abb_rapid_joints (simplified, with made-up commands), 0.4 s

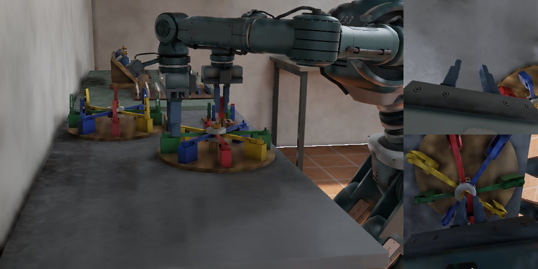R joints 93 31 -93 106 -88 88 -29, 425 -88 137, 0 -1 -100, -97 -23 0, 12. L joints 97 51 -94 85 -86 92 -131, 520 303 171, 1 0 -100, 24 -97 0, 40. Torso joints 366. Base. Camera 406 1376 427, 5 -97 -24, -100 -5 0
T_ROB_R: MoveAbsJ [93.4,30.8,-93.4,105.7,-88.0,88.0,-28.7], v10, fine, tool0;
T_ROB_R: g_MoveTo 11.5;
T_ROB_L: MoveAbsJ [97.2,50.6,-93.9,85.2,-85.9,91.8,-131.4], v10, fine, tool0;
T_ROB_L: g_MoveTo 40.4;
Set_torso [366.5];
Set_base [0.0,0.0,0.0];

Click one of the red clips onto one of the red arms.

T_ROB_R: MoveAbsJ [92.5,13.3,-92.5,96.1,-87.9,88.1,-20.0], v300, fine, tool0;
T_ROB_R: g_MoveTo 0.0;
T_ROB_L: MoveAbsJ [97.1,50.6,-93.9,85.1,-85.9,91.8,-131.5], v10, fine, tool0;
Set_base [-0.1,0.1,0.0];
